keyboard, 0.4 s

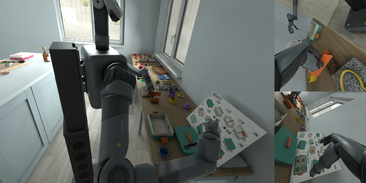R 407 469 478, 60 75 29, 18 -48 86, 96, tips 17 -13 122, 29 106 123, 6 107 125, -18 107 121. L 188 587 1129, 47 88 4, -7 0 100, 0, tips 17 -40 123, 24 -54 125, 6 -53 124, -13 -42 57. Base. Camera 669, 4 46 89, 100 -8 0

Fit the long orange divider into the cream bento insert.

L> a1 r30 s83
